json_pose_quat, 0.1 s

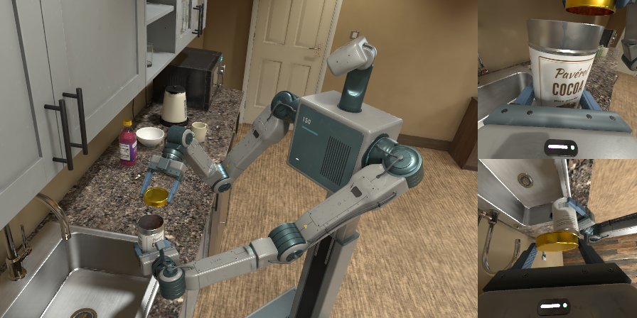R 625 -240 300, 62 41 -67, -55 84 0, 83. L 676 -187 158, -17 -97 -18, -98 18 0, 77. Camera 1091 632 1028, -58 -64 -50, -78 62 11
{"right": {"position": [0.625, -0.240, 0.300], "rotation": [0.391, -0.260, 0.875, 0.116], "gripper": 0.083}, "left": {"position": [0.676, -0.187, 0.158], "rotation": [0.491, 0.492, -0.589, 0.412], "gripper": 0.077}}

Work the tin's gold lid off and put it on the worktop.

{"right": {"position": [0.593, -0.278, 0.257], "rotation": [0.395, -0.233, 0.883, 0.104], "gripper": 0.073}, "left": {"position": [0.676, -0.187, 0.159], "gripper": 0.067}}
